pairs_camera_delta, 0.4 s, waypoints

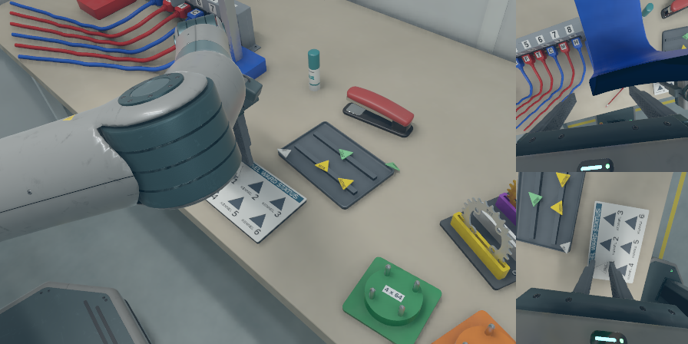R -38 -14 880, 18 71 68, -72 57 -40, 33. L -189 -359 896, 11 66 75, 58 57 -59, 128. Camera 670, -11 -66 -74

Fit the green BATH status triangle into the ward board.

R: position x=+45 y=-18 z=-24 rotation rx=-1.6 ry=-8.1 rz=-9.8 | L: position x=-1 y=+0 z=+0 rotation rx=+0.0 ry=+0.1 rz=+0.0
